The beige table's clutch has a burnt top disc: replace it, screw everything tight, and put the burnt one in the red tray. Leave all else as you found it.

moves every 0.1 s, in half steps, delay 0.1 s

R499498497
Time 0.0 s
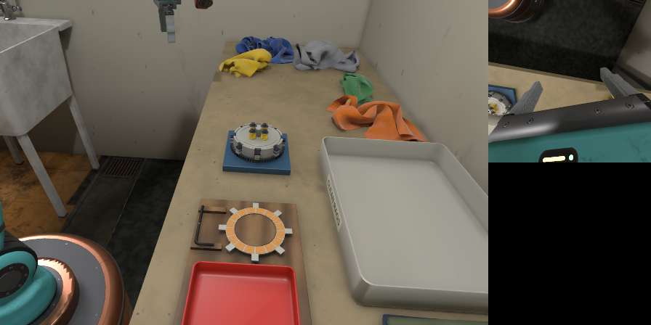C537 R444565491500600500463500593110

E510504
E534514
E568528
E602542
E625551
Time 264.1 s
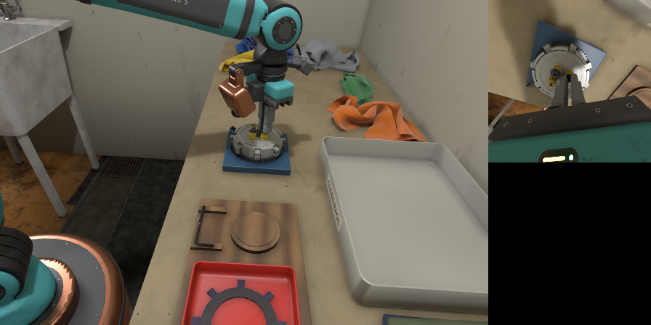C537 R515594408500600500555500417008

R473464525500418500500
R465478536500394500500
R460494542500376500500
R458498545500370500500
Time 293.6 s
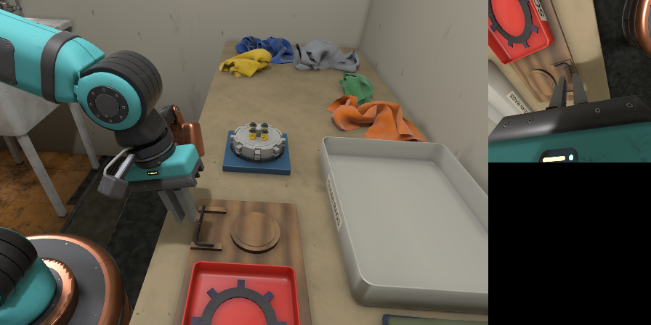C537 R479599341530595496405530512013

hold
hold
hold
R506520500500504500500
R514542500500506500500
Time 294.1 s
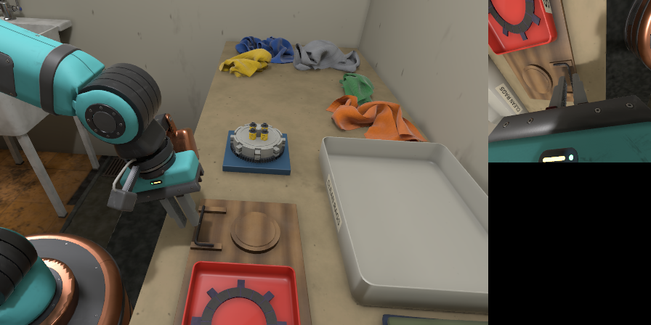C537 R480601341531595499405531503013

R518554499
R516548499
R508528500
hold
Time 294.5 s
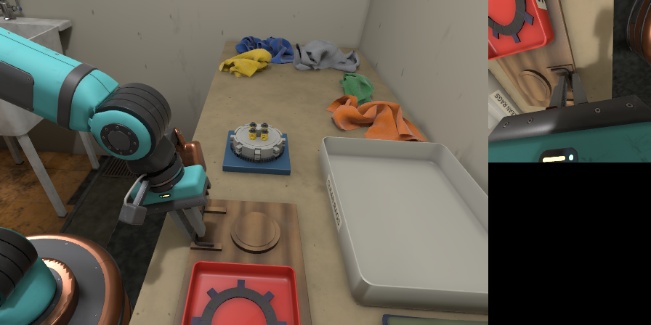C537 R483610341531595498405531506013

hold
hold
R498498500500500500487
hold
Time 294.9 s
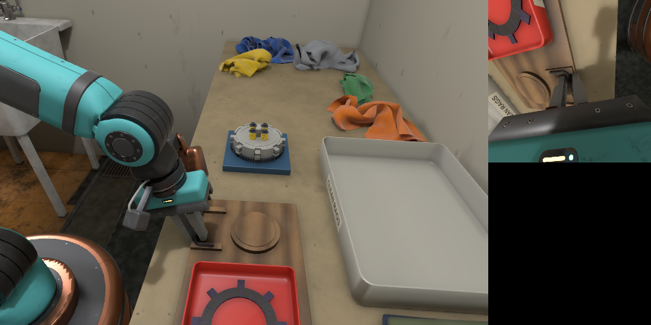C537 R483611341531595498405531506013

hold
hold
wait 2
R492468500500494502500
R484436505500486504500
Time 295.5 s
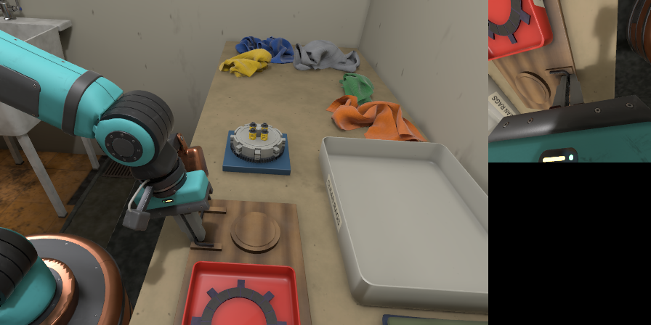C537 R483611341531595498405531506004

R479398521498466508500
R483382543498448514500
R501398578498434518500
R523430609496428520500
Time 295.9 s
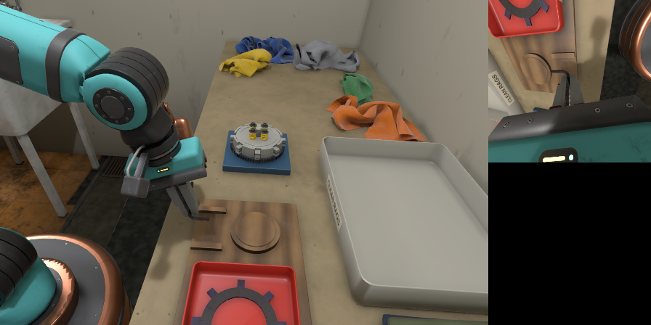C537 R480595345526597503405526485004

R541462629494424519500
R549480637492424518500
R550488638490424517500
R552492637488426516500
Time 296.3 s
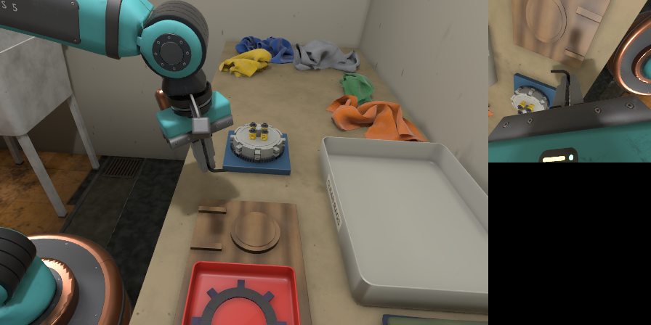C537 R488588369511599507420512441004

R550498627489430514500
R545506610489436512500
R532524579491448508500
R517536547492460506500
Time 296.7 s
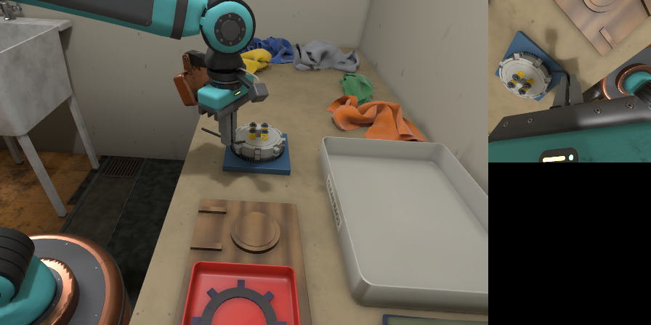C537 R496589388501600502448502415004

R505532520495476503500
R499518507498488501500
R498504501
hold
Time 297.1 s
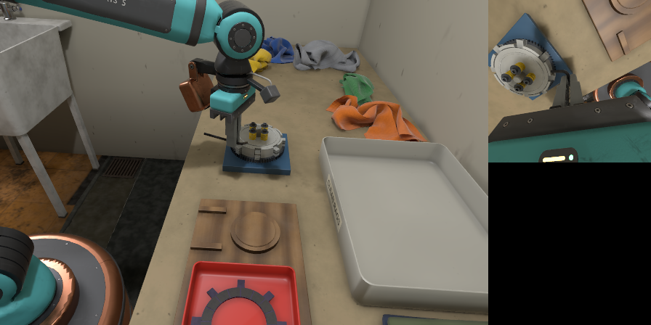C537 R496593391500600500457500409004

hold
hold
R498512501500500500508
R498524501
R499534503
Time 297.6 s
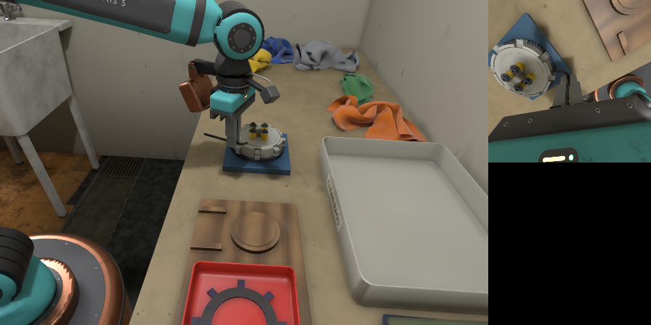C537 R497593391500600500458500409005

R501532506
R502518510
R506502513
R506488513
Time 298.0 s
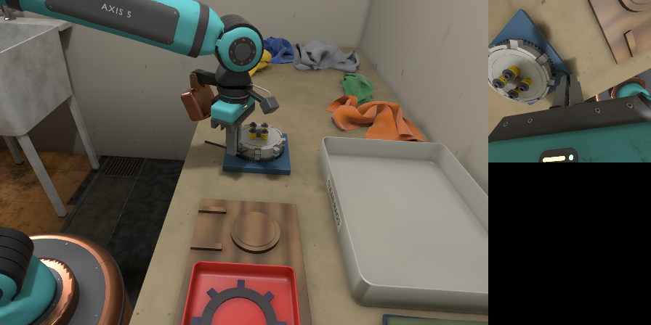C537 R497599392500600500458500409005

R506482513
R504482514
R505484515
R506484517
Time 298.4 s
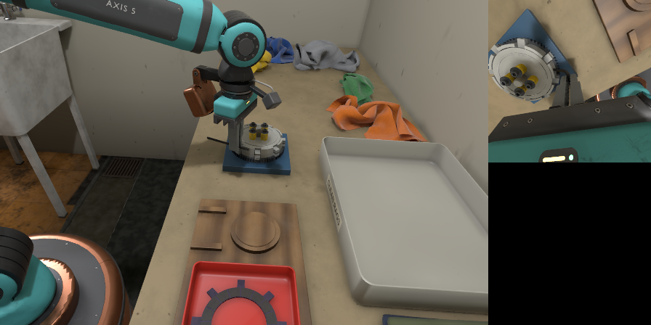C537 R498597394500600500458499409005

R506484517502500499508
R507486519
R507490519
R504494514
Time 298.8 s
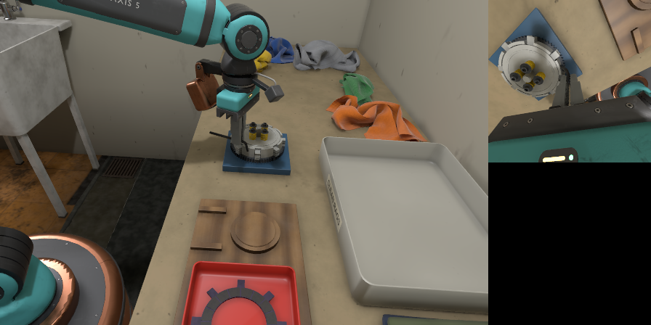C537 R499595397500600500457500409005

R503496507500500500508
hold
hold
hold
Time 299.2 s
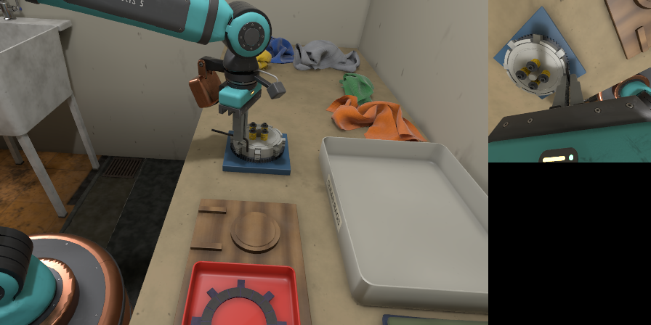C537 R500594399500600500458500409005

R497498499
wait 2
R498476496500500500490
R498456496500498500500
R502440504500482500500
R505442515500466500500
